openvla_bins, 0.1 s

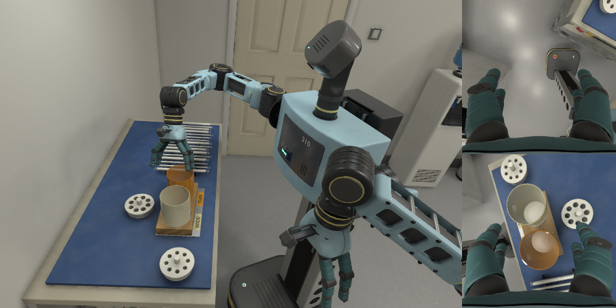R -195 34 946, -5 98 17, -96 -10 26, 112, tips 18 -65 131, 19 64 131, -19 64 132, -19 -65 131. L 153 210 535, -7 81 58, -39 -56 73, 112, tips 19 66 131, 19 -66 131, -19 -66 131, -19 66 131. Base. Camera 795, 7 -81 -58

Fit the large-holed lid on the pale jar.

111 130 128 139 144 133 255 128 128 128 128 128 128 128 128 128 128 128 128 128 128 128 128 128 128 255 128 128 128 128 128 128 128 128 128 128 128 128 128 128 128
